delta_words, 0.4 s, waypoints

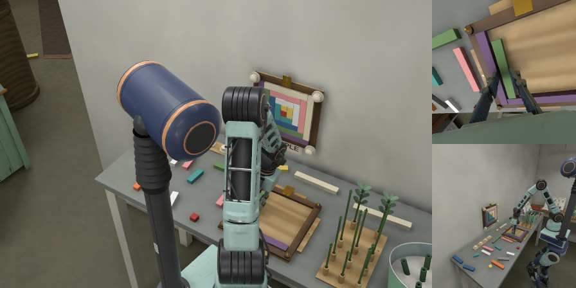R 95 1159 1042, -16 98 10, 82 19 -53, 31. Base. Camera 1205, -2 65 76, 100 3 0

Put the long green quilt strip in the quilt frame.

R left 6 up 2 away 1 tipaway 0 B500500500
